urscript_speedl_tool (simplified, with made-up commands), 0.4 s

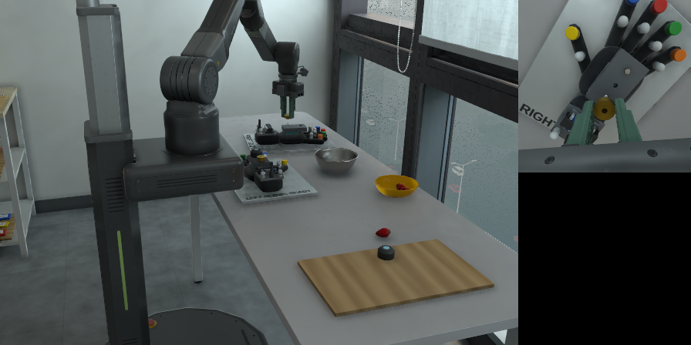R 102 522 1981, 0 100 0, 77 0 -64, 24. Base. Camera 637, 0 35 94, 100 0 0

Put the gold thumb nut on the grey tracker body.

speedl(in_tool([-0.004, 0.003, 0.001, 0.00, 0.00, 0.00]), a=5)
rq_move(255)
set_base([0.000, 0.000, 0.000])
